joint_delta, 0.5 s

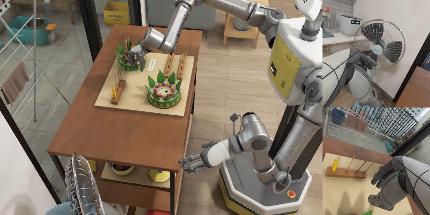R joints 99 52 -101 96 73 -84 117, 743 -243 181, -3 2 -100, 62 -78 -3, 25, tips 15 30 134, 26 72 135, 7 72 136, -10 43 71. L joints 24 24 14 137 25 -100 67, 601 342 228, 50 -53 -68, -78 -62 -9, 104, tips 9 10 133, 25 -112 135, 7 -113 135, -11 -113 131. Torso joints 691. Camera 793 961 1155, -9 -68 -73, -99 16 -3

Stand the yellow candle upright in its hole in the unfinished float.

R483481491455372623357501t500500500i500500500m500500500r500500499 L500500500500501500500500
